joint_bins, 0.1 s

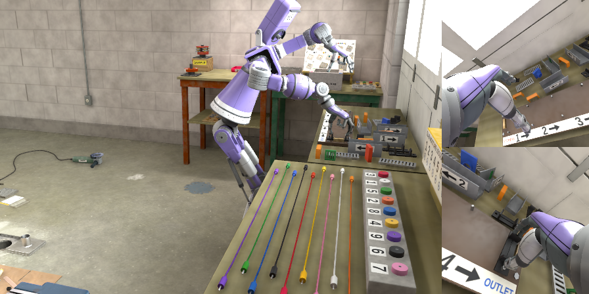R joints -40 87 51 112 61 -47 39, 455 -439 943, 0 -1 -100, 99 -15 0, 64, tips 15 8 125, 24 87 126, 7 88 125, -10 42 56. L joints 139 11 -86 98 78 -93 86, 478 -79 1186, 0 0 -100, -100 0 0, 96, tips 15 12 123, 24 -105 124, 6 -106 125, -10 -40 66. Torso joints 446. Base. Camera 186 -2444 1499, -14 94 -31, 99 15 0

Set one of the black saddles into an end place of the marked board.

128 128 128 128 128 128 128 183 128 127 128 128 128 128 128 128 128 128 128 128 128 128 128 128 128 128 128 255 128 128 128 128 128 128 128 128 128 128 128 128 128 128 128 128
